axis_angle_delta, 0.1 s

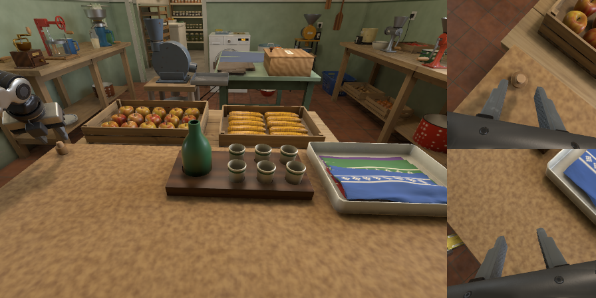R 376 -265 934, 12 40 -91, 95 -30 0, 46. L 525 642 851, 41 33 -85, 63 -77 1, 41. Base. Head 15 33. Camera 126 23 1164, 81 22 -54, 26 -97 0

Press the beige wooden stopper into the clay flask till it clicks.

right position: 0.0 0.0 0.0
left position: 0.1 0.1 -0.1; rotation: 0.80 0.06 0.60 0.4
base: 0.0 0.0 0.0
